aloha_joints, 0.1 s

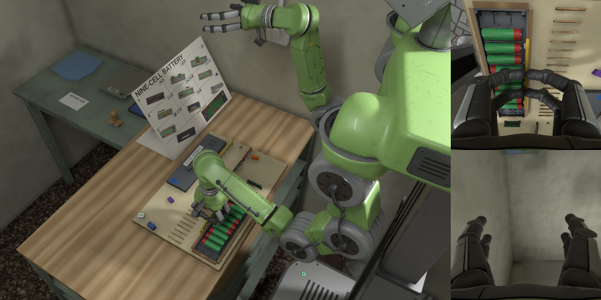R joints -3 -6 58 109 147 97 61, 612 -181 550, 98 0 -18, 0 100 0, 126, tips 18 -74 147, 18 74 147, -18 74 147, -18 -74 147. L joints -5 -19 40 87 128 137 -47, 437 166 66, 1 -1 -100, 100 0 1, 0, tips 18 8 130, 18 -7 130, -18 -7 131, -18 8 131. Torso joints 814. Base. Camera 51 703 1120, 35 -57 -75, -85 -52 0
[-0.089, -0.327, 0.706, 1.516, 2.240, 2.396, -0.818, 0.00, 0.018, 0.008, 0.130, 0.018, -0.007, 0.130, -0.018, -0.007, 0.131, -0.018, 0.008, 0.131, -0.061, -0.102, 1.017, 1.907, 2.561, 1.702, 1.069, 1.00, 0.018, -0.074, 0.147, 0.018, 0.074, 0.147, -0.018, 0.074, 0.147, -0.018, -0.074, 0.147, 0.814, 0.000, 0.000, 0.000]

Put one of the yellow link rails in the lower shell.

[-0.057, -0.326, 0.660, 1.519, 2.279, 2.327, -0.805, 0.00, 0.018, 0.003, 0.127, 0.018, 0.001, 0.125, -0.018, 0.002, 0.125, -0.018, -0.002, 0.125, -0.061, -0.101, 1.017, 1.905, 2.560, 1.701, 1.070, 1.00, 0.018, -0.074, 0.147, 0.018, 0.074, 0.147, -0.018, 0.074, 0.147, -0.018, -0.074, 0.147, 0.814, 0.000, 0.000, 0.000]
